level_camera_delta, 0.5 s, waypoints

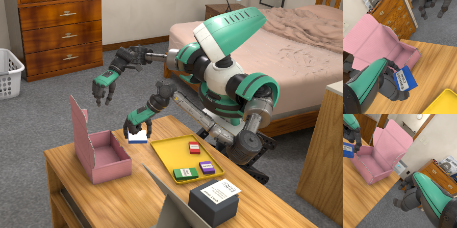R -230 763 1419, -13 97 -21, -59 -24 -77, 17, tips 15 24 125, 15 69 125, 6 43 74, -10 41 66, -21 39 60. L -74 788 1224, 1 100 1, 99 -1 13, 44, tips 15 -6 124, 15 -85 125, 6 -44 63, -10 -43 55, -22 -41 51. Base. Camera 1717, 3 49 87, 100 -7 0

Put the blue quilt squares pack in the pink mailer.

R500500500500500500501t500499500i500500500m500500500r500500500l500500500 L409514432500461500485t501485499i501515499m500500500r500500500l500500500 B500500500
